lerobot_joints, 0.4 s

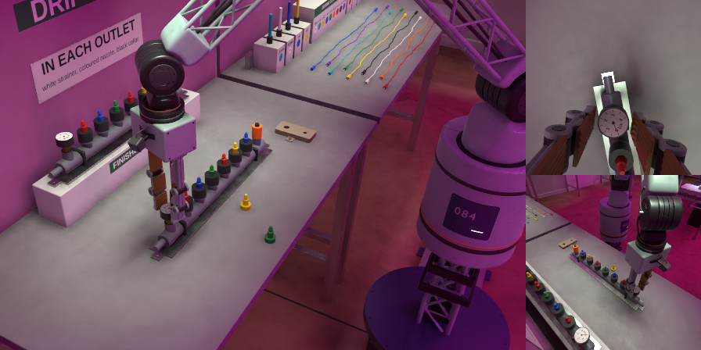R joints 45 45 87 0 47 -27, 649 -613 114, 0 0 -100, -31 -95 0, 52. Torso joints 132. Base. Camera 1437 -3 919, -73 -35 -59, -46 89 4
{"j1.pos": 44.7, "j2.pos": 45.2, "j3.pos": 87.2, "j4.pos": 0.1, "j5.pos": 47.4, "j6.pos": -26.8, "grip.pos": 29, "t1.pos": 132.0, "forward.pos": 0.0, "left.pos": 0.0, "turn_left.pos": 0.0}

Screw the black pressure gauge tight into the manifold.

{"j1.pos": 44.7, "j2.pos": 45.2, "j3.pos": 87.2, "j4.pos": 0.1, "j5.pos": 47.4, "j6.pos": -28.2, "grip.pos": 18, "t1.pos": 132.0, "forward.pos": 0.1, "left.pos": 0.0, "turn_left.pos": 0.0}
